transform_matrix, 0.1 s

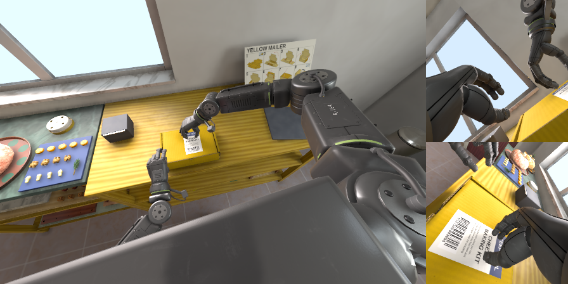R 497 -32 95, 0 0 -100, 24 97 0, 31, tips 13 19 105, 18 61 105, 3 64 107, -11 61 102, -23 63 92. L 413 90 133, 88 -7 -47, -47 7 -88, 23, tips 12 -21 105, 20 -56 105, 5 -57 105, -8 -34 55, -18 -33 50. Base. Head -17 58. Camera 120 -20 632, 50 -15 -85, -29 -96 0
right matrix: -0.971 0.240 -0.002 0.497 0.240 0.971 0.003 -0.032 0.002 0.002 -1.000 0.095; gripper: 0.031; thumb: 0.013 0.019 0.105; index: 0.018 0.061 0.105; middle: 0.003 0.064 0.107; ring: -0.011 0.061 0.102; little: -0.023 0.063 0.092
left matrix: -0.097 -0.470 0.877 0.413 -0.995 0.068 -0.074 0.090 -0.025 -0.880 -0.474 0.133; gripper: 0.023; thumb: 0.012 -0.021 0.105; index: 0.020 -0.056 0.105; middle: 0.005 -0.057 0.105; ring: -0.008 -0.034 0.055; little: -0.018 -0.033 0.050
base: 0.000 0.000 0.000
head: -0.296 1.013

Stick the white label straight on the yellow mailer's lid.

right matrix: -0.971 0.240 -0.003 0.477 0.240 0.971 0.002 -0.031 0.004 0.001 -1.000 0.091; gripper: 0.030; middle: 0.003 0.062 0.106
left matrix: -0.091 -0.466 0.880 0.425 -0.995 0.067 -0.068 0.132 -0.028 -0.882 -0.470 0.143; gripper: 0.022; middle: 0.005 -0.056 0.105
base: 0.000 0.000 -0.001
head: -0.298 1.011
